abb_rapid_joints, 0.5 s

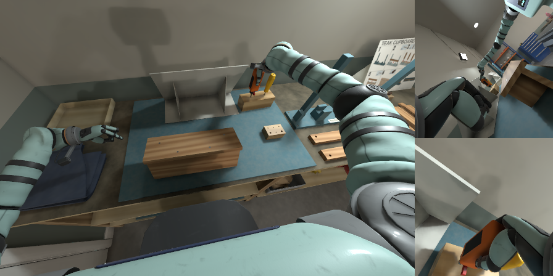R joints 68 56 -59 62 76 -61 63, 683 -363 182, 10 9 -99, 95 -31 6, 33, tips 0 14 102, 17 58 105, 7 61 107. L joints 20 53 -11 86 153 -83 -57, 453 259 150, 13 -63 -77, -16 75 -64, 0, tips 18 -37 68, 14 -40 104, 5 -36 63. Torso joints 298. Base. Head -10 52. Camera 104 -13 595, 55 -11 -83, -17 -98 1
T_ROB_R: MoveAbsJ [68.5,56.2,-58.7,61.9,75.5,-61.3,63.3], vmax, fine, tool0;
T_ROB_R: g_MoveTo 33.5;
T_ROB_R: Set_thumb [-0.1,13.7,102.2];
T_ROB_R: Set_index [17.0,58.2,105.1];
T_ROB_R: Set_middle [6.7,61.3,106.9];
T_ROB_L: MoveAbsJ [20.0,52.5,-11.3,85.8,153.0,-83.5,-57.5], vmax, fine, tool0;
T_ROB_L: g_MoveTo 0.0;
T_ROB_L: Set_thumb [17.7,-37.0,67.6];
T_ROB_L: Set_index [14.5,-39.8,104.5];
T_ROB_L: Set_middle [5.1,-36.4,62.7];
Set_torso [298.5];
Set_base [0.0,0.0,0.0];
Set_head [-10.1,52.0];

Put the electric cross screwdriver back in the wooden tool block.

T_ROB_R: MoveAbsJ [68.4,56.1,-58.7,61.9,75.6,-61.4,63.4], vmax, fine, tool0;
T_ROB_R: g_MoveTo 18.9;
T_ROB_R: Set_thumb [1.8,26.7,100.2];
T_ROB_R: Set_index [17.0,50.2,103.1];
T_ROB_R: Set_middle [5.7,54.3,104.9];
T_ROB_L: MoveAbsJ [19.9,52.6,-11.3,85.8,153.0,-83.5,-57.5], vmax, fine, tool0;
T_ROB_L: Set_thumb [18.1,-37.4,67.8];
T_ROB_L: Set_index [14.3,-39.8,104.8];
T_ROB_L: Set_middle [5.1,-36.1,62.9];
Set_head [-9.9,52.0];
